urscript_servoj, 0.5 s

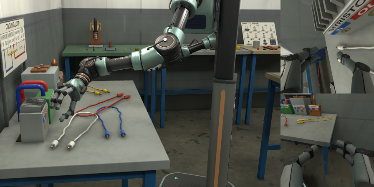R joints -38 40 110 122 -23 -11, 393 -260 70, 74 57 -36, 63 -78 6, 49, tips 0 -34 145, 12 32 147, -12 32 147. L joints -4 52 78 -8 -70 94, 409 765 111, 11 85 -51, -3 -51 -86, 49, tips 0 34 146, 12 -32 147, -12 -32 147. Torso joints 811. Base. Camera -194 1703 487, 30 -92 -27, -95 -31 1
servoj([-0.6680, 0.6963, 1.9118, 2.1233, -0.3938, -0.1981]) # right
rq_move(157) # right
set_thumb([0.000, -0.034, 0.145]) # right
set_index([0.012, 0.032, 0.147]) # right
set_middle([-0.012, 0.032, 0.147]) # right
servoj([-0.0750, 0.9067, 1.3644, -0.1446, -1.2207, 1.6408]) # left
rq_move(155) # left
set_thumb([0.000, 0.034, 0.146]) # left
set_index([0.012, -0.032, 0.147]) # left
set_middle([-0.012, -0.032, 0.147]) # left
set_torso([0.811])
set_base([0.000, 0.000, 0.0000])

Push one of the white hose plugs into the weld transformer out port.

rq_move(156) # right
set_thumb([0.000, -0.034, 0.146]) # right
servoj([0.0777, 0.8353, 1.1821, -0.1676, -1.2226, 2.4039]) # left
set_index([0.012, -0.033, 0.147]) # left
set_middle([-0.012, -0.033, 0.147]) # left
set_base([0.000, 0.000, -0.0006])
